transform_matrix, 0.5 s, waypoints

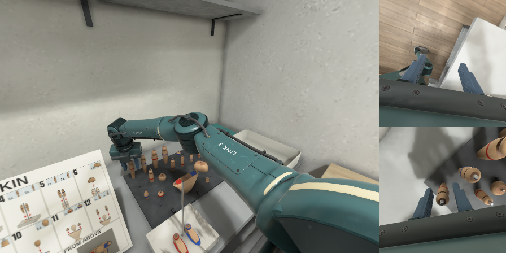R 666 -206 72, 17 -11 -98, -50 -87 1, 39. L 182 511 170, 1 0 -100, 99 10 1, 66. Base. Head -40 26. Camera 100 -59 522, 69 -58 -44, -64 -77 0
right matrix: 0.849 -0.500 0.171 0.666 -0.488 -0.866 -0.110 -0.206 0.203 0.010 -0.979 0.072; gripper: 0.039
left matrix: -0.104 0.995 0.011 0.182 0.995 0.104 0.003 0.511 0.002 0.012 -1.000 0.170; gripper: 0.066
base: 0.000 0.000 0.000
head: -0.699 0.455

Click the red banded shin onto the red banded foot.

right matrix: 0.849 -0.499 0.172 0.666 -0.487 -0.866 -0.110 -0.206 0.204 0.009 -0.979 0.066; gripper: 0.000
